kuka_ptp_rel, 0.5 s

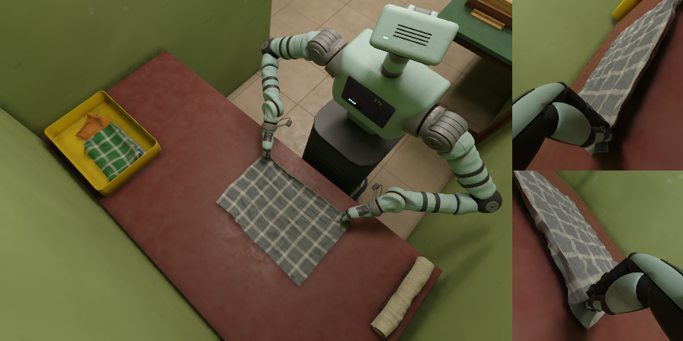R joints 1 57 -31 131 27 -42 41, 369 -188 33, 27 17 -95, 80 52 31, 0, tips 11 36 105, 18 40 105, 5 36 104. L joints -8 60 -29 136 17 -43 51, 339 211 35, 27 -14 -95, -84 44 -31, 0, tips 12 -31 106, 15 -43 105, 3 -41 105. Torso joints 248. Base. Camera 806 182 1178, -29 -28 -91, -72 69 1

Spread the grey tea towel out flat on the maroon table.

R: PTP_REL {A1 0.27, A2 0.59, A3 -0.23, A4 0.02, A5 0.83, A6 0.07, A7 -0.03}
L: PTP_REL {A1 -0.34, A2 -0.06, A3 0.04, A4 0.15, A5 -0.28, A6 0.05, A7 -0.01}
